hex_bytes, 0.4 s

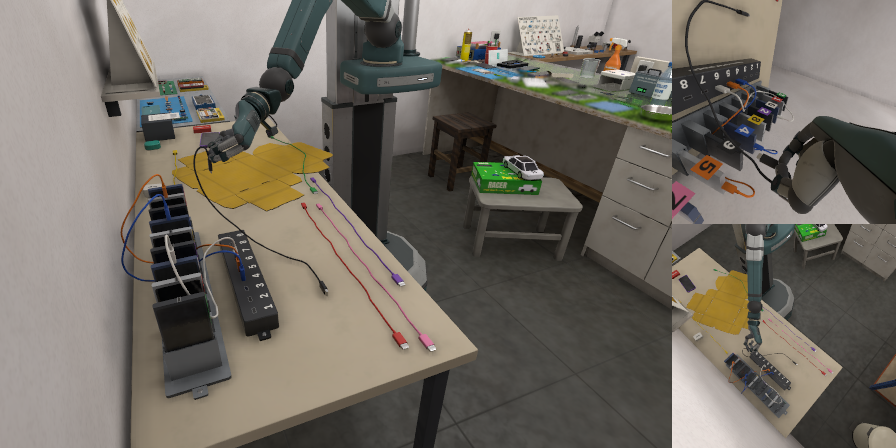R -263 319 797, -85 44 -31, 35 1 -94, 0, tips 17 38 107, 19 53 109, 6 45 62. Base. Camera 556, 0 51 86, 100 0 0

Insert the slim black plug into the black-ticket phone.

76C940BAC8968A37B7FFF800800800800800800800800800800800800
